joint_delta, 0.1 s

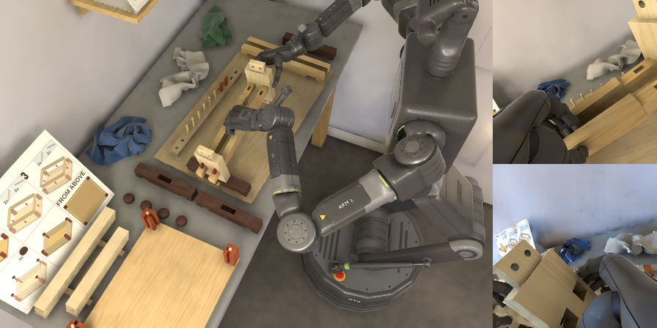R joints 78 66 -97 119 7 -13 147, 480 -119 190, 13 91 -40, 99 -14 0, 74, tips 16 2 125, 20 91 126, 3 91 125, -13 91 122, -27 90 109. L joints 61 37 -60 117 37 -73 60, 500 59 167, 14 -24 -96, -96 21 -19, 15, tips 15 -32 124, 20 -61 125, 4 -62 125, -12 -62 121, -27 -57 108. Torso joints 291. Base. Camera 245 868 1223, 16 -53 -83, -97 -25 -3

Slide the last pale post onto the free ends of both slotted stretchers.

R448498550528459435525485t502528498i501486500m500491499r500496500 L500500500500499498501485t502477492i500513495m500507497r500504499l500500500
